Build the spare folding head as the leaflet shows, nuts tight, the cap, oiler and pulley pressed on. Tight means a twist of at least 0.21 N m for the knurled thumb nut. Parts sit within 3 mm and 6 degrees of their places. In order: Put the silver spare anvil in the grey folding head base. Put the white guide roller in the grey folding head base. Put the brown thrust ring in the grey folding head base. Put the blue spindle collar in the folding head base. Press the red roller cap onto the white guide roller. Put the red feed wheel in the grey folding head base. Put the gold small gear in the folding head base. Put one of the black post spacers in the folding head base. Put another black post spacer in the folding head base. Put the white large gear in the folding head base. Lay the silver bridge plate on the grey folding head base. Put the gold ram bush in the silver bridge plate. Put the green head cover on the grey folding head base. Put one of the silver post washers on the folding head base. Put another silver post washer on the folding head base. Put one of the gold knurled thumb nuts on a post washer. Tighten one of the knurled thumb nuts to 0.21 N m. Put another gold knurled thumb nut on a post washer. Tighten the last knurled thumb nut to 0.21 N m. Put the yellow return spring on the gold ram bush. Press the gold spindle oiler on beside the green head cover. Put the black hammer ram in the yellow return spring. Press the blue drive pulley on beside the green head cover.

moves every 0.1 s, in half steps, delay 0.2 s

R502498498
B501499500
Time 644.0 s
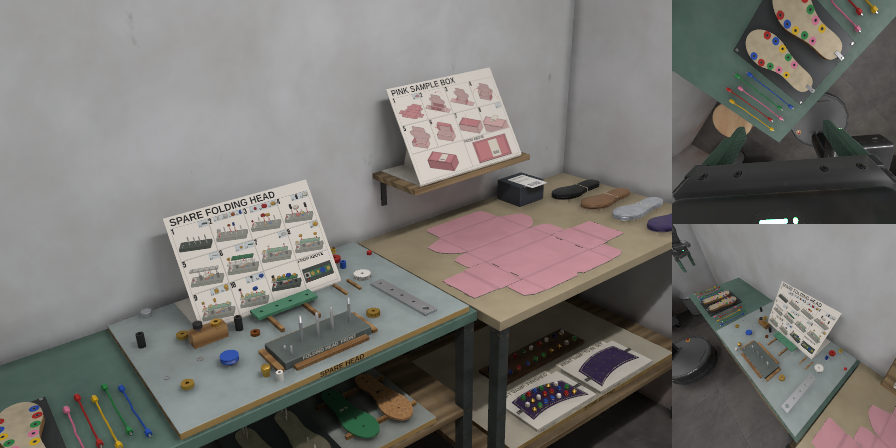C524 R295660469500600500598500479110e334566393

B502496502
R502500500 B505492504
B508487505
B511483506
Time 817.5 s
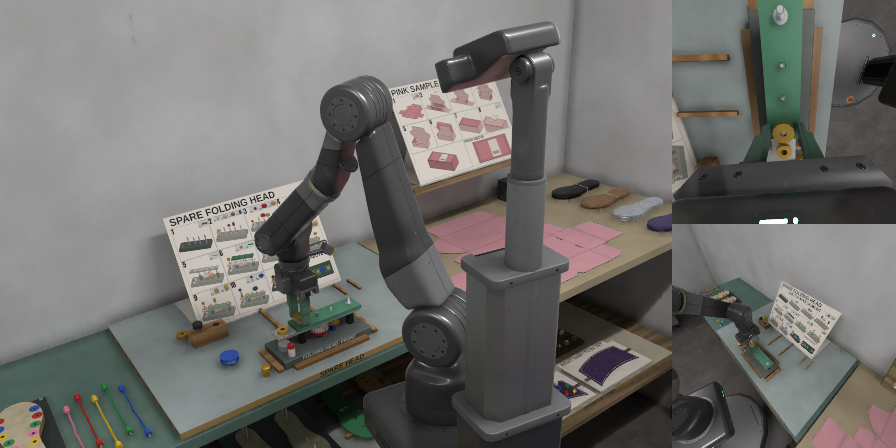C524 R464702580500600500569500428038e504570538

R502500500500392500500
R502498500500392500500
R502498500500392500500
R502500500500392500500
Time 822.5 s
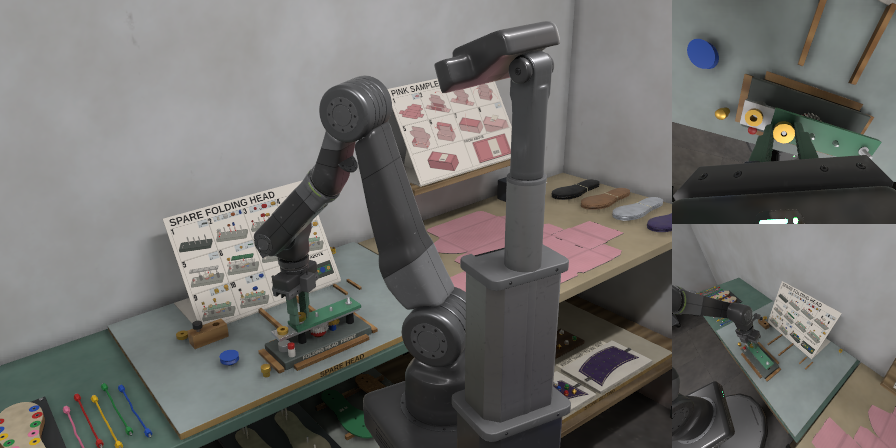C524 R464702581500600500563500578029e503571538

R502500500500608502500
R502500500500608500500
R502500500500608500500
R502500500500608502500
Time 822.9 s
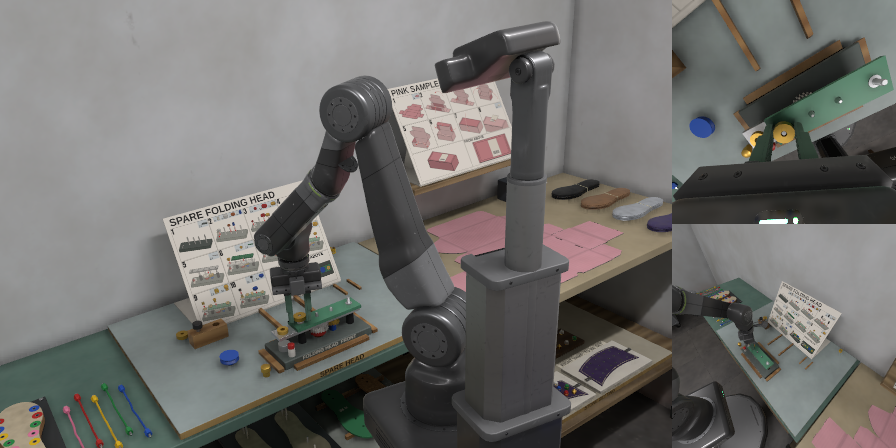C524 R464702581500600500600500506029e503571539

R502500500500610502500
R502500500500610500500
R502500500500608500500
R502500500500608500500
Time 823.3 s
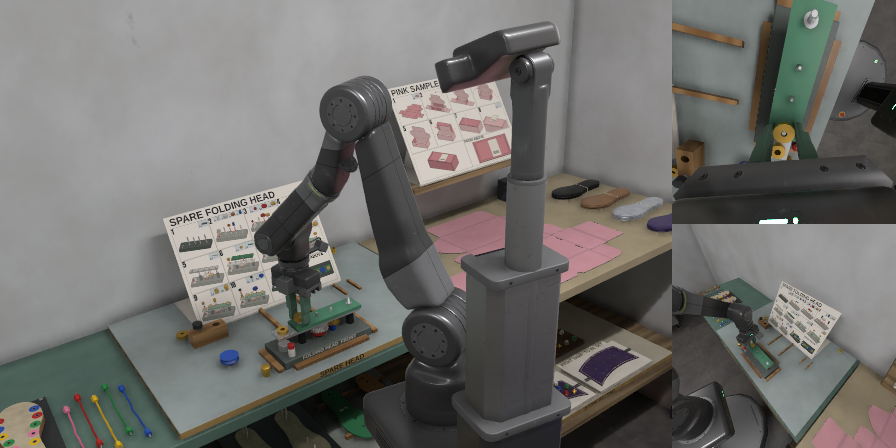C524 R464702581500600500571500430029e503571539

R502500500500604500500
R502500500500586500500
R502500500500562500500
R502500500500532500500
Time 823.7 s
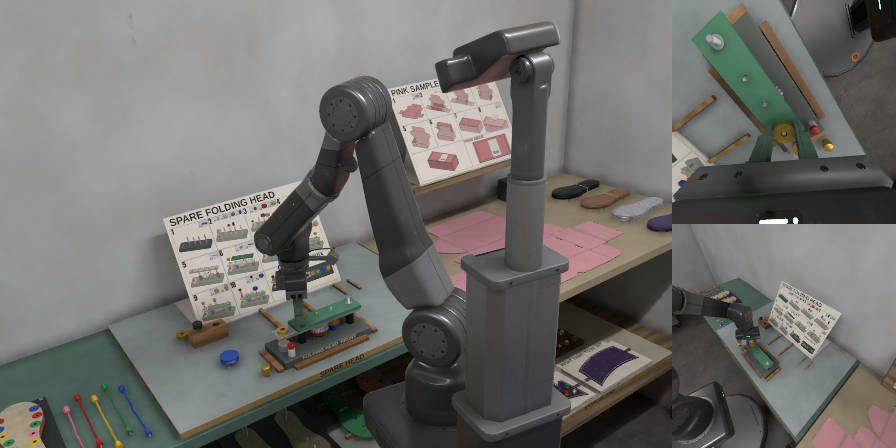C524 R464702580500600500498500400029e503571539

R502500500500510500500
hold
hold
R502500500500500500510
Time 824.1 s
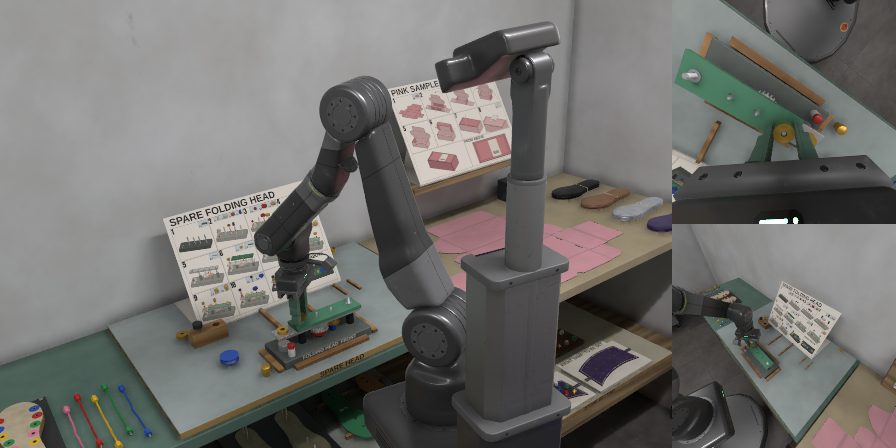C524 R464702580500600500469500405029e503571539

R502500500500500500509
hold
hold
R502500500500488500500
R502498500500466500500
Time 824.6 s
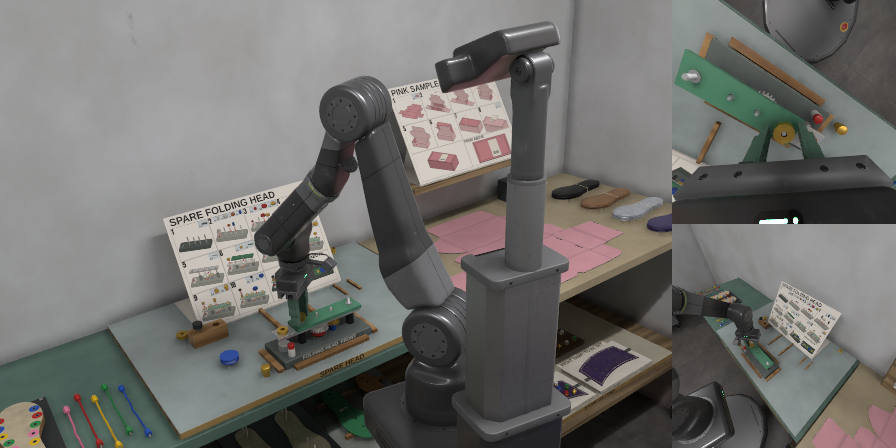C524 R464702580500600500469500405038e503571539

R500498500500438500500
R500498500500410502500
R502500500500396502500
R502500500500392500500
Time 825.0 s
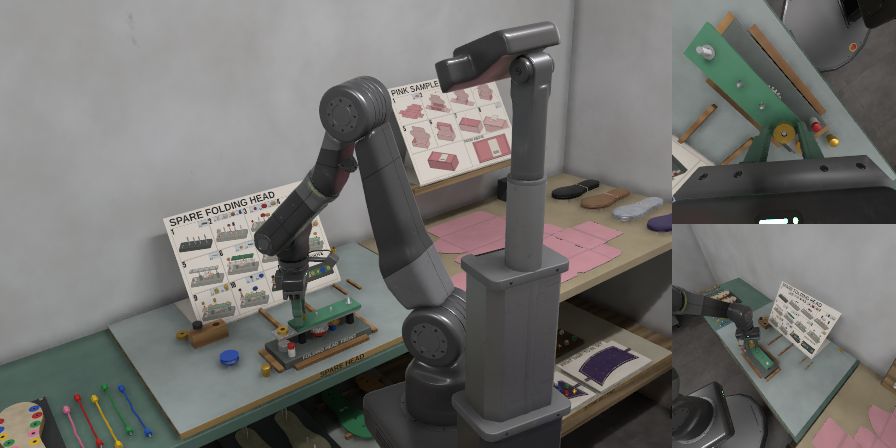C524 R464702581500600500504500400038e503571539

R502500498500392500500
R502498498500392500500
R502498500500392500500
R502500500500392500500
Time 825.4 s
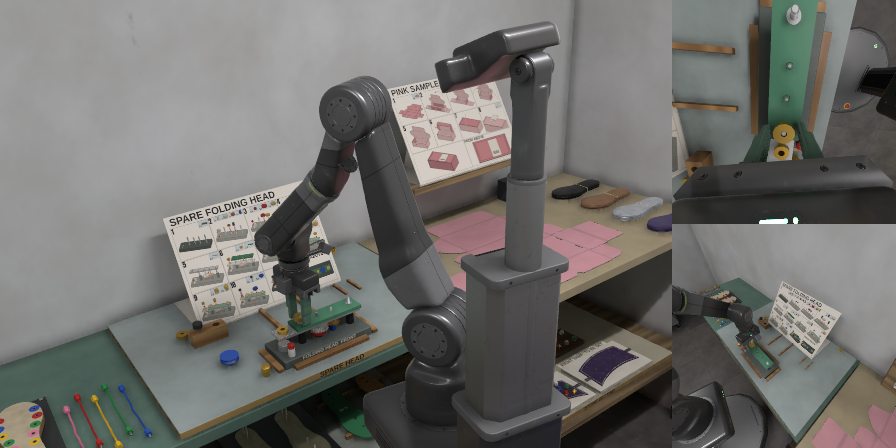C524 R464702580500600500576500435038e503571539

R502500500500392500500
R502498500500390500500
R500498500500390500500
R500500500500392500500
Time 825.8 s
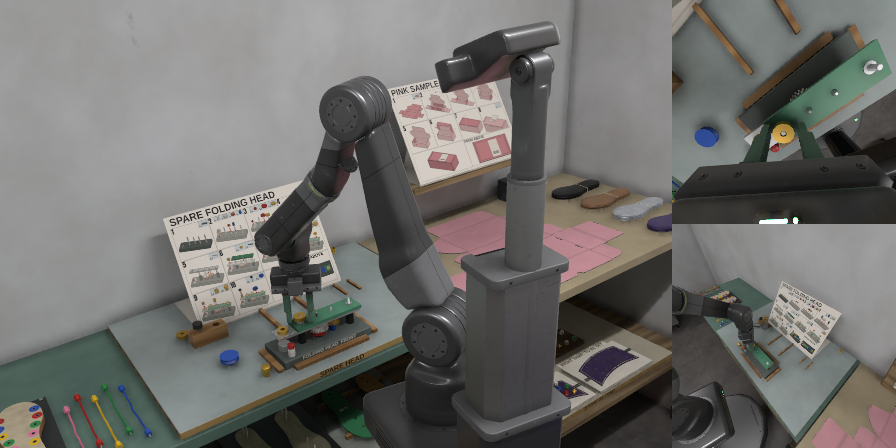C524 R464702580500600500599500512038e503571539

R502500500500392500500
R502498500500392500500
R502498500500392500500
R502500500500392502500
